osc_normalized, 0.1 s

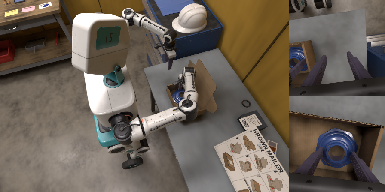R 493 27 831, 0 0 -100, 0 100 0, 80. L 451 233 943, 1 0 -100, 0 100 0, 60. Base. Camera 107 -506 1928, 10 48 -87, 96 -29 -6

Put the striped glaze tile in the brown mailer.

[0.000, 0.001, 0.066, 0.000, 0.000, 0.000, -0.25, 0.000, 0.000, 0.000, 0.000, 0.000, 0.000, 0.07, 0.000, 0.000, 0.000]
